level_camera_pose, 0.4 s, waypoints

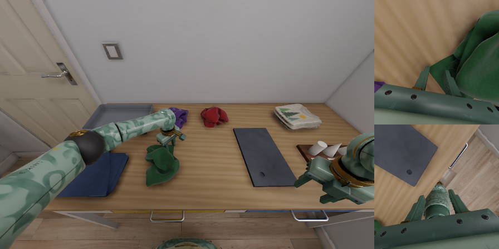R 380 427 130, 0 100 -1, 75 0 -66, 57. L -91 583 403, 0 100 0, -71 -1 -71, 34. Base. Head 0 46. Camera 598, 0 72 70, 100 0 0
R595607282500600499575500434057 L477646351500600500429499429034 B500500500 E500500

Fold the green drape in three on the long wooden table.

R595607283 L477645351499600499429499429024
